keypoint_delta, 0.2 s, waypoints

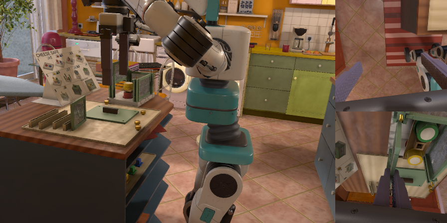R -240 293 1675, -20 82 -54, 94 0 -35, 5. L -134 185 847, 0 100 0, 16 0 99, 128. Base. Camera 1356, 2 32 95, 100 -5 0

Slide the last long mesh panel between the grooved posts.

R500541500505500498496500502 B500500500
